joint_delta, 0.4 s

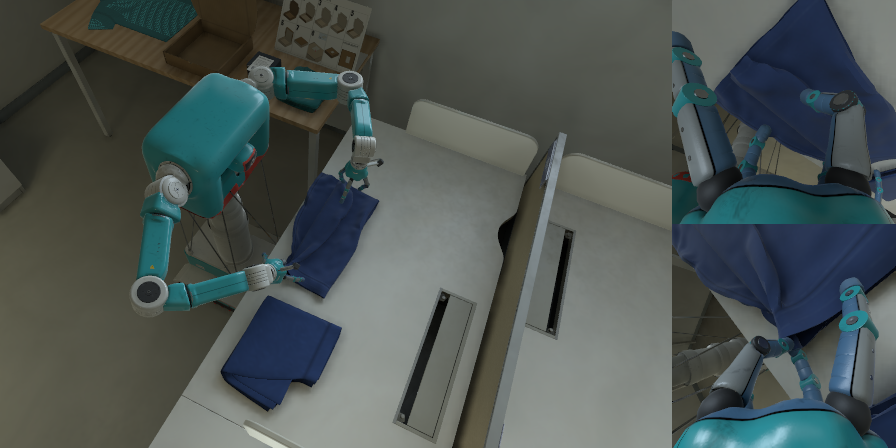R joints 47 77 -55 117 -73 49 -44, 406 -223 46, 6 64 -76, -14 -75 -64, 0, tips 0 5 118, 75 0 122, 0 11 125, -83 0 119. L joints 87 46 -71 91 -84 94 62, 485 157 120, -10 0 -100, 100 -1 -10, 50, tips 0 32 123, 96 0 108, 0 -32 123, -93 0 111. Torso joints 335. Base. Camera 776 -820 1392, -18 52 -84, 91 42 7

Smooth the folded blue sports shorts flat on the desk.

Rt500521480i500500499m500457455r498500499 L516396488365536538463499t500500500i499500501m500500500r496500496 B500500500
